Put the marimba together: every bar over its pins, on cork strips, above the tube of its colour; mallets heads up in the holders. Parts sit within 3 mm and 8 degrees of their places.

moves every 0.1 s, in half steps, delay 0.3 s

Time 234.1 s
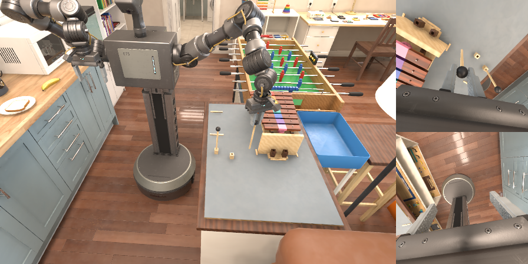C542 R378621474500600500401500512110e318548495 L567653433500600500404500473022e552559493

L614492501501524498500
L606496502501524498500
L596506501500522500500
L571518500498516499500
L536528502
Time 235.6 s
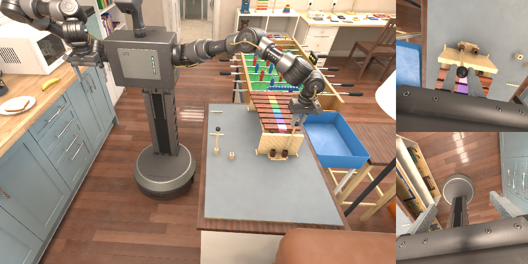C542 R378621474500600500401500512110e318548495 L610655434500600501400500507022e556577479

hold
L501506503
L501512503
L502512501
L500512500
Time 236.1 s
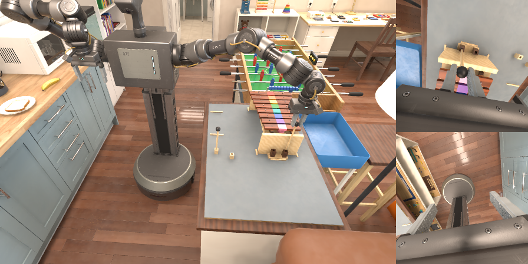C542 R378621474500600500401500512110e318548495 L610656434500600501400500507022e556578479

L500514500
L498520499
L500532500
L500540500
L499538502
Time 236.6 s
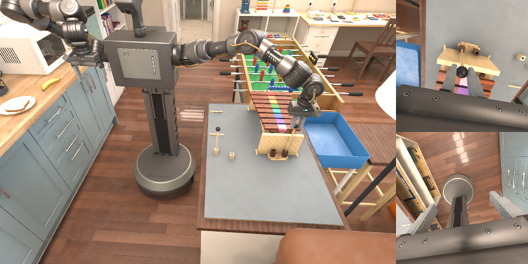C542 R378621474500600500401500512110e318548495 L610659434500600501400500507022e557579479

L500526500
L500512500
hold
hold
hold
